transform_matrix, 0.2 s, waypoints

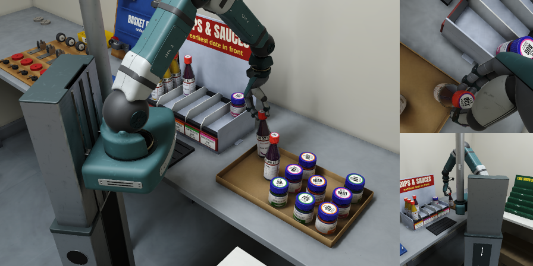R 398 352 170, 46 -38 -80, -61 51 -60, 26, tips 15 28 123, 24 68 125, 6 71 124. Base. Camera 390 -868 963, -14 80 -58, 99 15 -3
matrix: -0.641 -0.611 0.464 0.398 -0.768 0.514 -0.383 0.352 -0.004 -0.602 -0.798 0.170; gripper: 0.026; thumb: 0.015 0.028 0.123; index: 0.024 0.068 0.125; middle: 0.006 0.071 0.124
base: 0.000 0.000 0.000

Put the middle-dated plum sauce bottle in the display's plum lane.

matrix: -0.637 -0.614 0.466 0.394 -0.771 0.511 -0.381 0.356 -0.005 -0.602 -0.798 0.202; gripper: 0.010; thumb: 0.016 0.040 0.121; index: 0.023 0.060 0.123; middle: 0.006 0.064 0.123
